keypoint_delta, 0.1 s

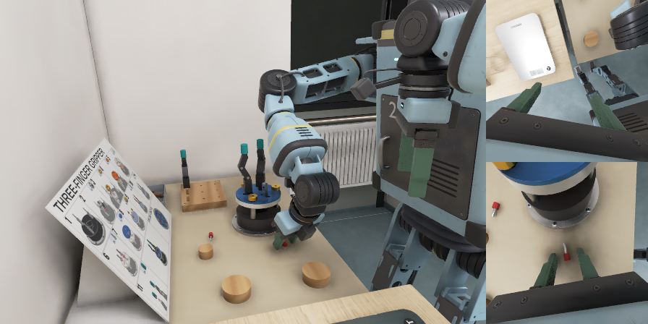R 89 458 690, -26 87 42, 85 0 52, 38. L 251 190 453, 0 100 0, 30 0 95, 94. Base. Camera 473, -1 33 94, 100 4 0

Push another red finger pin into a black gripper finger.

R500501500533502518468502479 L500500500
